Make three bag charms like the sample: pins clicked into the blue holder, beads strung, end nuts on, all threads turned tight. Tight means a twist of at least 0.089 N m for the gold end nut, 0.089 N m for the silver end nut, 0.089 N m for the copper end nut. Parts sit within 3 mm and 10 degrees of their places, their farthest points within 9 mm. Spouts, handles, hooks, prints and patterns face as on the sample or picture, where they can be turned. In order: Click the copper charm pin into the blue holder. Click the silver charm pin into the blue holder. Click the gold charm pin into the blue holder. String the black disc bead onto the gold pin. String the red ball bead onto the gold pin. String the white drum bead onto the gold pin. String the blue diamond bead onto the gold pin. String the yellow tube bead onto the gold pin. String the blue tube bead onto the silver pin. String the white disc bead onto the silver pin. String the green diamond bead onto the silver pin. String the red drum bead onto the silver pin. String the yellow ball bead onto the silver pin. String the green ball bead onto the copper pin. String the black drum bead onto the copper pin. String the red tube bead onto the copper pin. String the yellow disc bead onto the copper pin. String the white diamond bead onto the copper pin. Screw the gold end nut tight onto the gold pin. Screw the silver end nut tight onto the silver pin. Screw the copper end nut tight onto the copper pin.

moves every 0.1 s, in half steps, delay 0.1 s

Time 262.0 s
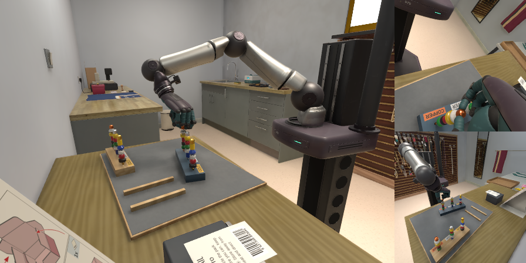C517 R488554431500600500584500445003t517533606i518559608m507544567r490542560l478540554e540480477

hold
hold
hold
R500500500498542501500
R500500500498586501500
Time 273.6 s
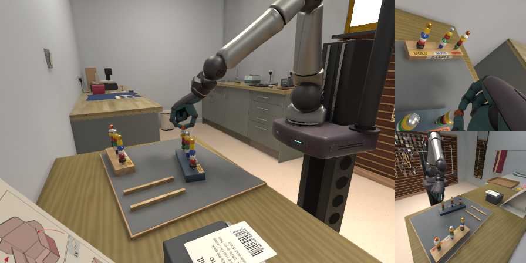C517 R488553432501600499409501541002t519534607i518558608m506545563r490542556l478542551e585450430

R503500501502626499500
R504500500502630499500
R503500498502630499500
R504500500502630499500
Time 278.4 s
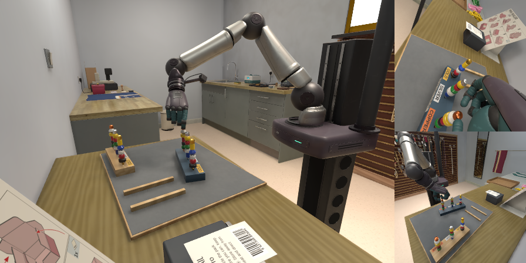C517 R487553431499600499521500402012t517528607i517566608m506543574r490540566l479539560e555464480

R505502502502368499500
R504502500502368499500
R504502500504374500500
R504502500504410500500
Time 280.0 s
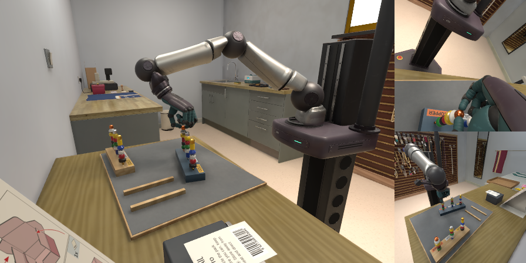C517 R488553431500600500599500484004t517531607i518558608m506543574r490540566l479539560e537481469

R501500502500582500500t503522488i504483487m500500497r500500497
R501498502500614500500t503523487i505480485m500500497l501500497
R501500502500628500500t503523486i505478484m500500497r500500497
R499500503498630501500t503524485m500500497r500500497l501501498
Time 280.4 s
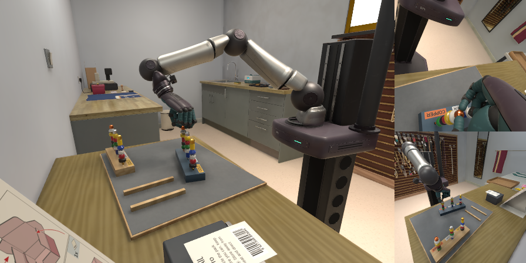C517 R488554431500600501586501448002t518533606i518557608m506543571r491540563l479539558e540477474

R499500503498632501500i505477483m500500497l500500498
R499500503498632501500m500500497r499500497l500500498
R501500502498632501500
R502502503498630501500i505477482m500500497r500501497l500501498
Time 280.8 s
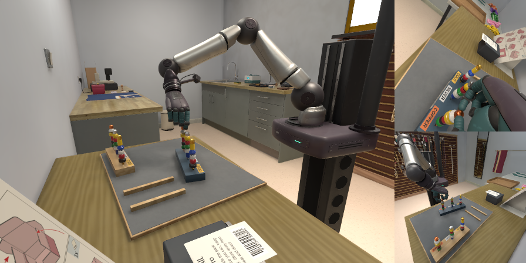C517 R487553431500600501524501403002t518534607i519557608m506544568r490540560l479540555e554466480

R502502503498630501500
R503502505500632500500m500500497r500501498l500501498
R505502504500630500500
R505502504501612502500
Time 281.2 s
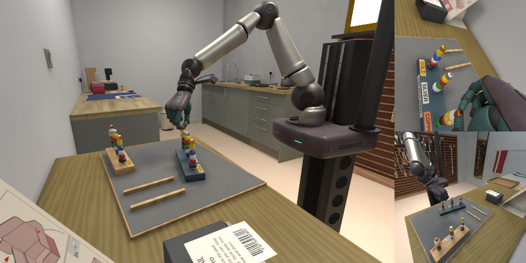C517 R487553431501600500448501414002t518534607i519557608m506544565r490541558l479541553e569453474

R505502502499590503500m500501499r500501499l500501498
R504502503499574503500
R504502503500568500500e529488417
R504502500500566500500r499501499
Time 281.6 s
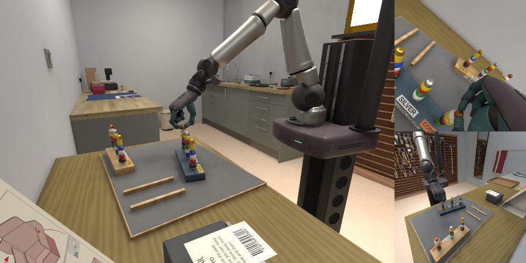C517 R487553432500600500409500459002t518534607i519557608m506544563r490542556l478542551e579447460

R504502500500564500500e525498413
R504502500501562502500
R503502501501560502500e517508420
R503502501503566501500e513514417
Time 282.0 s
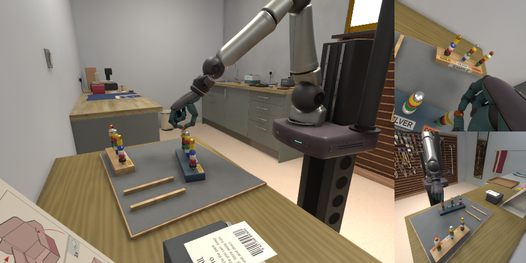C517 R487553432501600499400501497002t518534607i519557608m506545563r490543556l478542550e583447445

R504502503502576499500
R504502503503586501500
R503502501503602501500
R503502501503616501500
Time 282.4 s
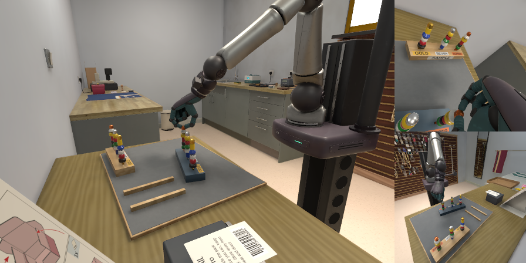C517 R488553432501600499408501539002t518534607i519557608m506545563r490543556l478542550e585450431

R504500500503626501500
R504500500502630499500
R504500500500630500500
R504500500500630500500
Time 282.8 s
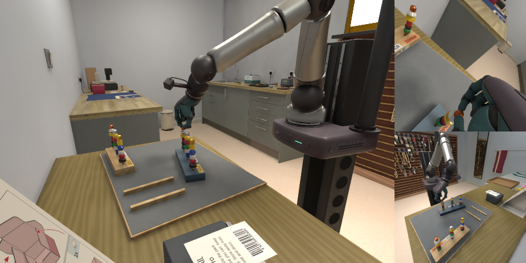C517 R488553432500600500457500590002t518534607i519557609m506545563r490543556l478542550e581460412

R503502498500630500500
R503502498499630498500
R503502498499632498500
R503502498498628497500
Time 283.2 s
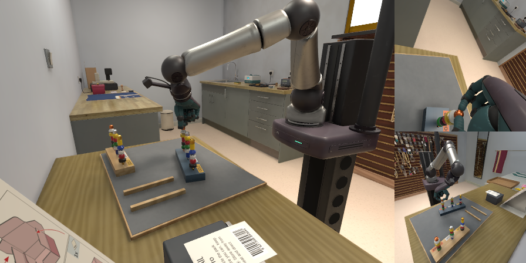C517 R488553432499600500533501594002t518534607i519557609m506545563r490543556l478542550e566473404

R502500499500596496500
hold
R503500501499518498500
hold
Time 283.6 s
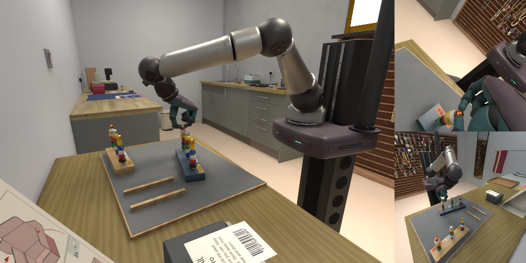C517 R488553431500600501581500559002t518534607i519557609m506545563r490543556l478542550e553482407

hold
Rt502521488i504480485
R502498503t501509495i502490494
Rt500499500i500501500
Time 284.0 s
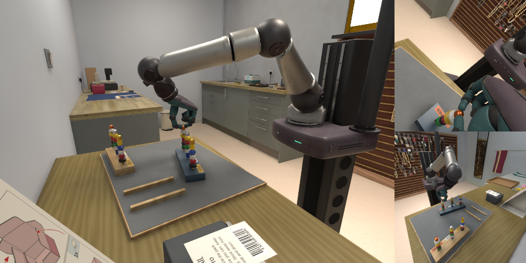C517 R488553431500600500582500557002t518534607i519557609m506545563r490543556l478542550e553482408

R502498503500494500500t500497500i499503500
R502498503500456500500t500494502i499505500
R502498503500414500500t500492500i499510499m500499504r500500503l500499503
R502498503500384500500t500495499i499507499m500500506r500499503
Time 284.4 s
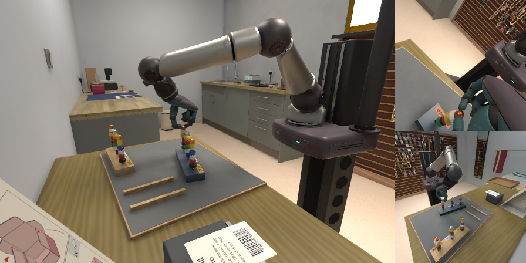C517 R488553431500600500578500563006t518531607i518560609m506545563r490543556l478542550e554482407

R502498503500372500500t500499498i499504499m500500506r500498507l501498506
R500498504501370502500t500502499m500500506r500499504l501499503
R500498504501368502500m500500505l501498504
R500498504501368502500m500499504r500500502l501499503
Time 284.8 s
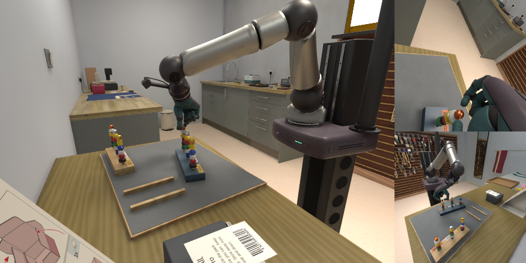C517 R488553432500600500517500599014t518527606i517567608m506544570r490541562l478540556e569471405

R500498504500368500500
R501500502500370500500r500500502
R500500500501372502500m500500501r500500502l500500501
R501498502501382502500l500500501
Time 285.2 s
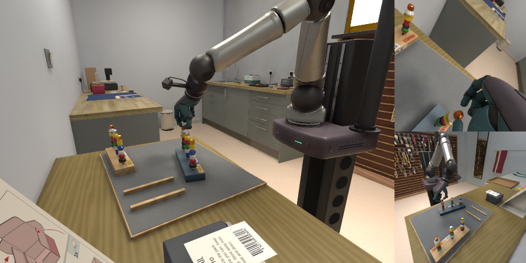C517 R488553432501600500442501581012t518528606i517567608m506543574r490541564l479539558e583457415

R501498502499396503500
R501498502498408501500r500499501
R498498501498420501500
R499496503499430503500e486484590
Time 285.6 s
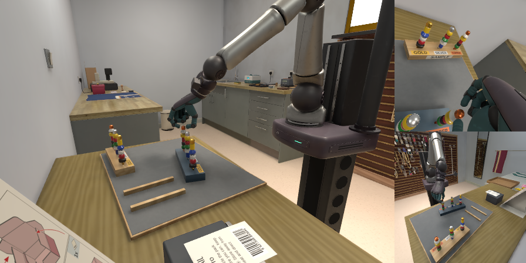C517 R488554432501600500404501529012t518528606i517567608m506543574r490541565l479539559e585449433

R499496503499436503500
R501496502499440503500e482494583
R501496502500438500500e480500582
R501496502500436500500e478504579
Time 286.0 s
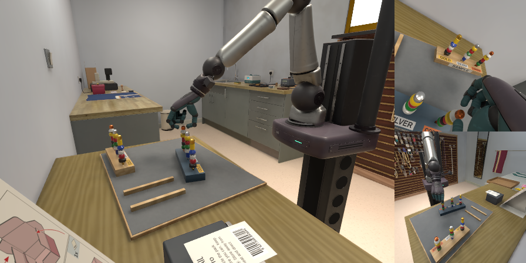C517 R487554432500600500401500488012t518528606i517567608m506543574r490540566l479539559e582447449

R501498502500434500500e473510575
R500498500498430501500
R500498500498412501500
R500496500498392501500e440536586
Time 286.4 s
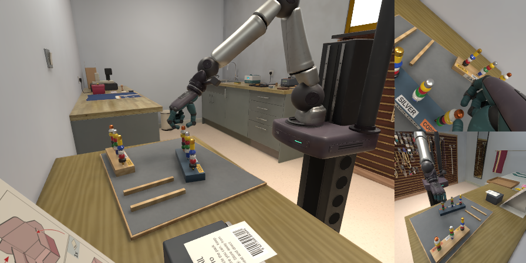C517 R487554432501600501413501451012t518528606i517567608m506543574r490540566l479539559e578448462

R500496500498376501500
R502498499497370499500
R502500499499370498500
R503502501500370500500
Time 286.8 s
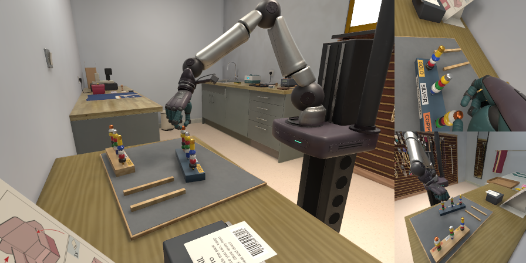C517 R487553431500600501455500411012t518528606i517567608m506543574r490540566l479539559e567455475

R505502502500370500500
R505502502502368499500
R505502502502370499500
R505502502503370498500
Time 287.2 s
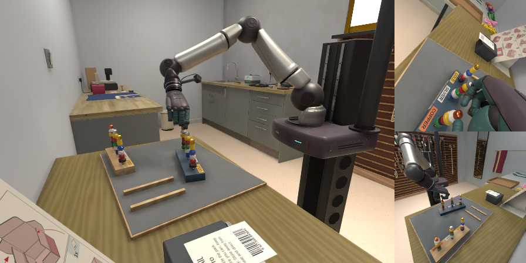C517 R487553431499600499540500408012t518528606i517567608m506543574r490540566l479539559e551468480

R505502502503370498500
R505502502503374498500
R504500500503408498500
hold
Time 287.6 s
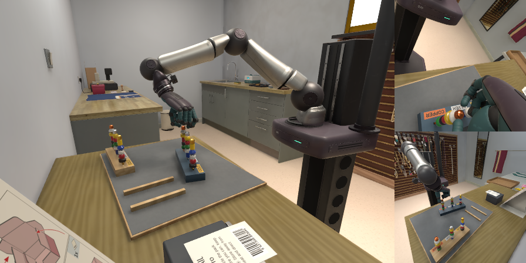C517 R488553431500600499593500463012t518528606i517567608m506543574r490540566l479539559e539479472

R503500501503484501500
hold
hold
Rt500504500i501495500
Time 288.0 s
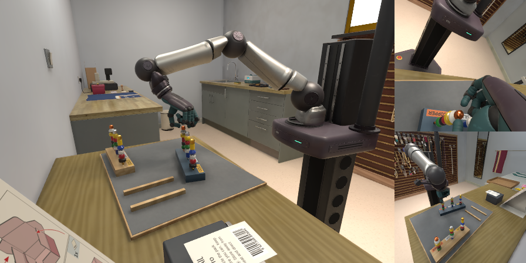C517 R488553431500600500599500484012t518528606i517567608m506543574r490540566l479539559e537480469

R501502502t500505500
hold
Ri500495500
Ri500495500
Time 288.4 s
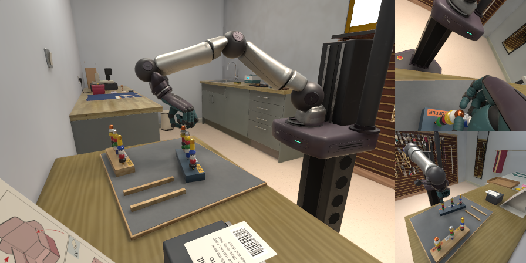C517 R488554431500600500599500484005t518532606i518562608m506543574r490540566l479539559e537481469

R503498501500506500500t500501500i500495500
R502498499500544500500t500498500i500499500
R500500500500590500500t501507496i502492495m500500498r500500499l500501499
R499500503500622500500t502517491i503485490m500500497r500500497l501500498
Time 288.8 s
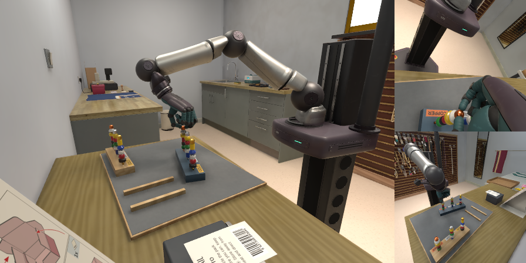C517 R488554431500600500596500470004t517532606i518558608m506543574r490540566l479539559e537480469

R499498503500634500500t503523486i505480485m500500497l501500497
R501498502498636501500m500500497r500500497l501501497
R501498502498636501500t502524485i504477484m500500497r500500497l501501497
R501498502498636501500t503524485m500500497r500500497
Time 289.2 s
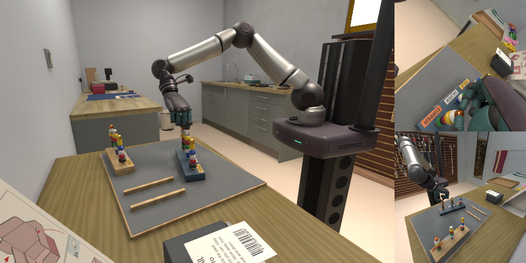C517 R487554431500600501546501411002t518534606i518558608m507543570r490540562l479540556e547471478

R502500503498638501500m500500497r500500497l500500498
R502500503498638501500i505477482m500500497r500501497l500500498
R503502505500636500500
R503502505501630502500t503524483m500500497r500501498l500501498
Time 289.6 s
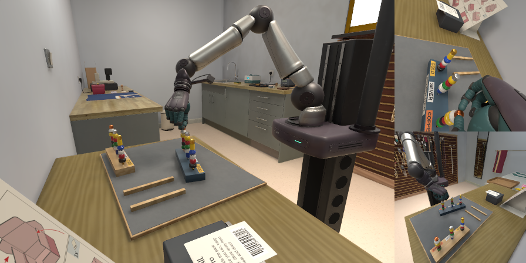C517 R487553431500600500466500406001t518534607i519558609m507543567r490540559l479540553e564457478

R503502505501622502500
R505502504501606502500
R504502503501586502500m500501498r500501499l500501499
R504502500501570502500
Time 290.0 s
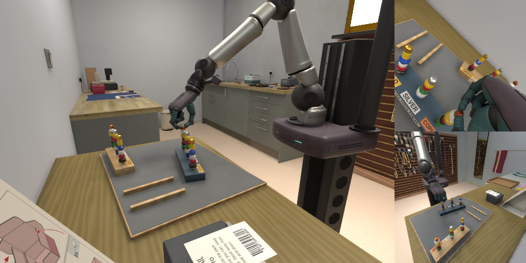C517 R487553432501600500413501451001t518534607i519558609m507543564r490541558l478541552e577449464

R504502500501564502500e527492418
R504502500500562500500m500501499r500501499
R503502501500562500500e520502418
R503502501500564500500e519506416
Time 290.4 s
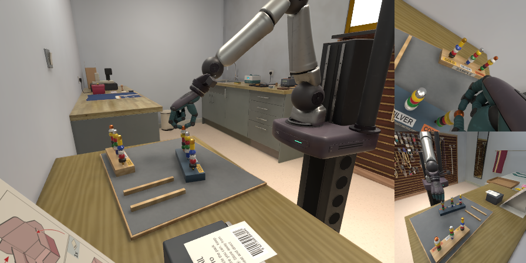C517 R487553432501600500401500488002t518534607i519558609m507545563r490542556l478542551e582447450

R504502503503568501500
R504500503503562501500e514514419
R503500501503550501500
R503500501501536502500
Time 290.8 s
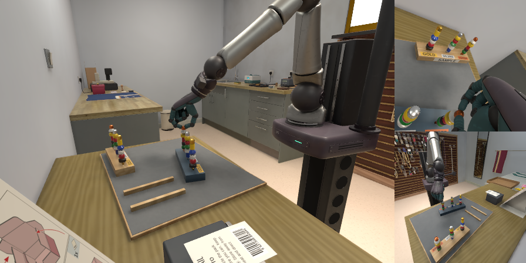C517 R488553432500600499403500525002t518534607i519558609m507545562r490542556l478542551e585448436

R504500503503528501500
R504500503502524499500
R503500501502524499500
R501498502500496500500
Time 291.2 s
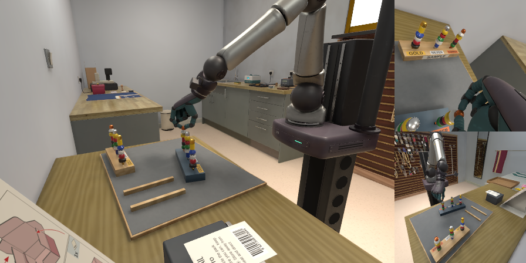C517 R488553432500600500409500542002t517534607i519558609m507545562r490542556l478542551e586450429

hold
hold
R502498503498496501500
hold
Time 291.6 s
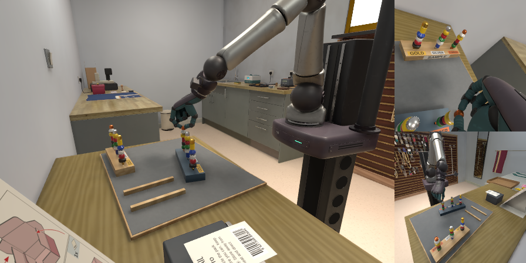C517 R488553432500600500408500539002t518534607i519558609m507545562r490542556l478542551e586450429

R501498502500504500500
R502498503500518500500
R502498503500530500500
R502498503498540501500
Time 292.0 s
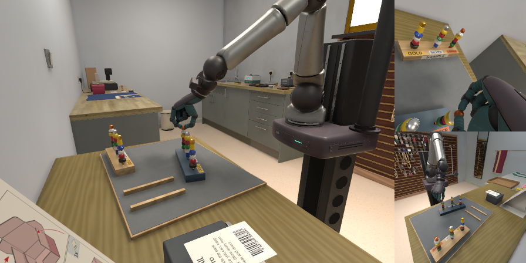C517 R488553432500600500410500544002t518534607i519558609m507545562r490542556l478542551e586450429

R502498503500542500500
R503498501500544500500
R503500501500544500500
R503500501500544500500
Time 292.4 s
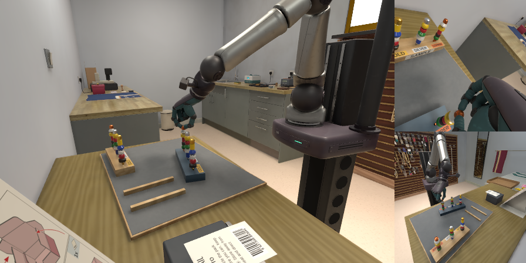C517 R488553432499600500424500565002t517534607i519558609m507545562r490542556l478542551e586453422

R503500501499540498500
R501500502499526498500
hold
R502500503
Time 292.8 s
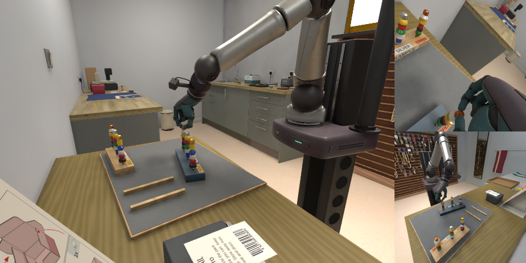C517 R488553432500600500439500579002t516534607i519558609m507545562r490542556l478542551e584456416

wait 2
R502500503500510500500
R502500503500522500500
R501500502500530500500
R503500501500530500500
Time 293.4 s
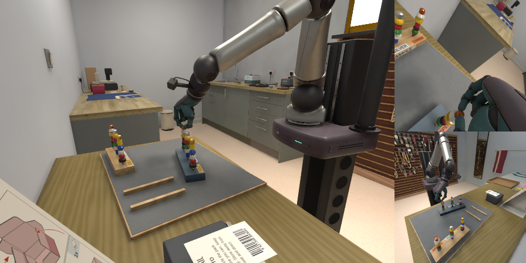C517 R488553432500600500441500581002t516534607i519558609m507545562r490542556l478542551e583457415

R503500501500520500500
hold
hold
hold
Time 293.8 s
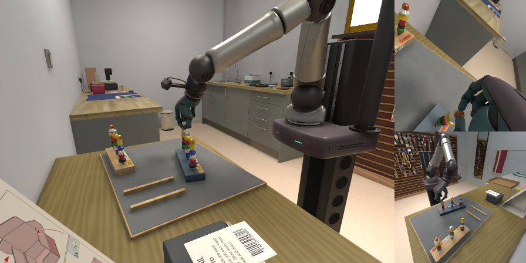C517 R488553432500600500454500589002t515534607i519558609m507545562r490542556l478542551e581459412

R501500502500512500500t507524483r499501499
R501500502500524500500
R501500502500532500500
R501500502498534501500
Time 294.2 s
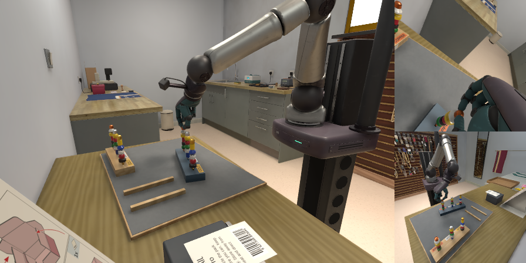C517 R488553432500600500462500592002t517534607i519558609m507545562r490543556l478542551e581460411

R501500502498534501500
R501500502499534498500
R502500503499524498500
hold
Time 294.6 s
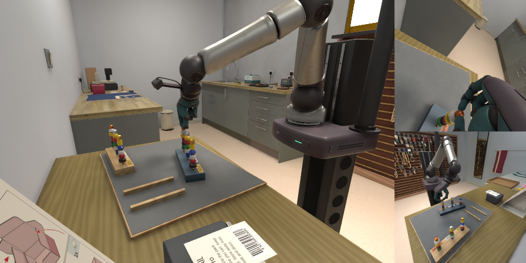C517 R488553432500600500481500598002t516534607i519558609m507545562r490543556l478542551e577464408

R502500503
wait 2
R501498502t504513493i502487492
Rt500499500i500499500
Rt500498500i500502500
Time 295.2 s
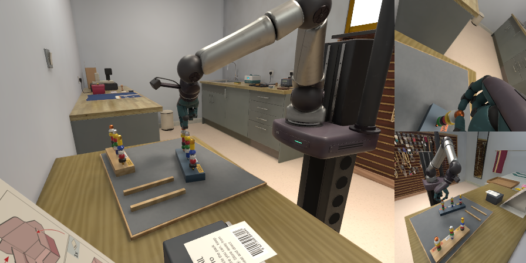C517 R488553432500600500483500599002t516534607i519558609m507545562r490543556l478542551e576465407

R502498503t500495500i499505500
Rt500492501i499510499m500499503r500499502l500499501
Rt501494501i499508499m500499506r501497503l500500503
Rt501498499i499504499m500500507r500499505l500499504
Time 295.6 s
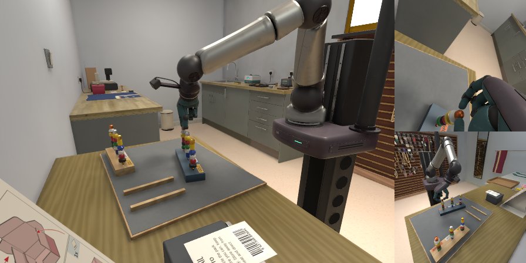C517 R488553432500600499484500599009t516529607i518563609m507545563r490543556l478542551e576465407

R501498502m500500506r500499504l501497504
Ri500499500m500500506r500501505l501498505
Rt501501500i500499500m500499505r500499505
Rr500499504
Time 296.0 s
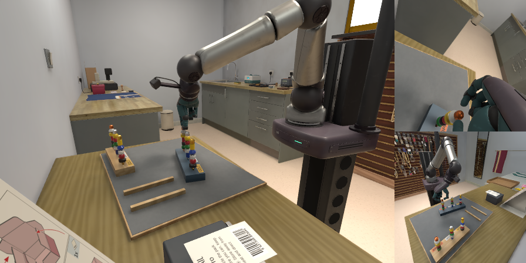C517 R488553432500600499484501599013t517527606i517567608m507544571r490541561l478539556e576465407

Rt499489502i498512500r500500502l500500502
R502496503t498488502r500500501
R502486503r500500501
R505468504500496500500t499496499
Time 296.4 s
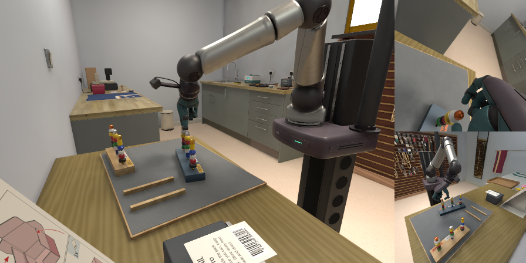C517 R488553432500600499484500599024t516520608i516575608m507543574r490541565l478539559e576465407

R512446505500488500500
R525424507500476500500l501500500
R536410512500466500500
R544404512500460500500
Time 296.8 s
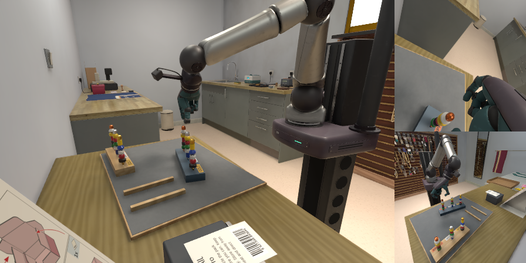C517 R490545432500600500478500597030t515516607i516578608m507543574r490540566l478539560e581460411

R545404514500460500500
R544408512500462500500
R538420511500466500500
R533440509500474500500
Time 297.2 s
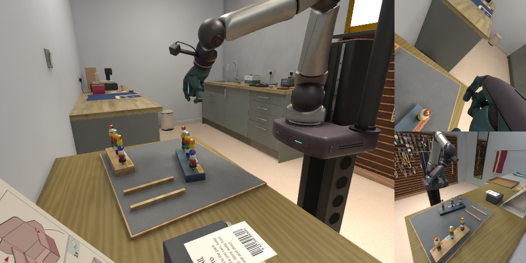C517 R497528434500600500455500589030t515516607i516578608m507543574r490540566l479539560e595449426

R523462508500482500500
hold
R504492503
R501498502
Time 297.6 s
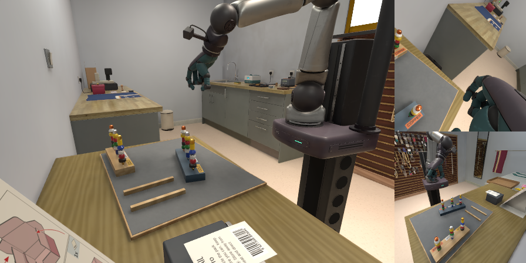C517 R501520435500600499444500583030t515516607i516578608m507543574r490540566l479539560e602445437

hold
hold
hold
hold
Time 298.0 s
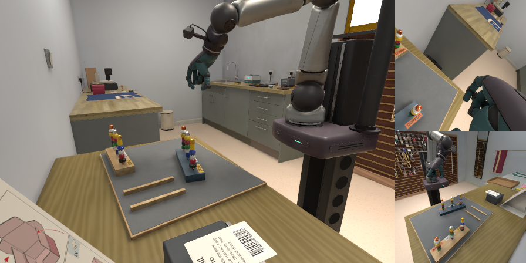C517 R501520435500600500444500583030t515516607i516578608m507543574r490540566l479539560e602445437

hold
hold
hold
hold
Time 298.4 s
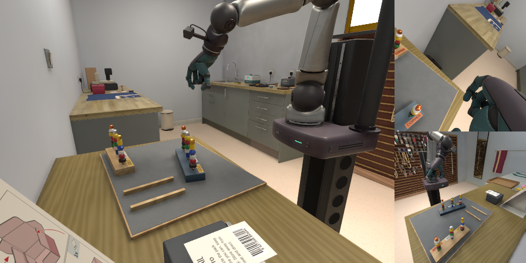C517 R501520435500600500444500583030t515516607i516578608m507543574r490540566l479539560e602445437

hold
hold
hold
hold
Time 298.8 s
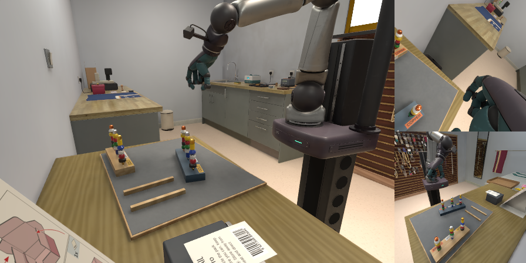C517 R501520435500600500444500583030t515516607i516578608m507543574r490540566l479539560e602445437

done
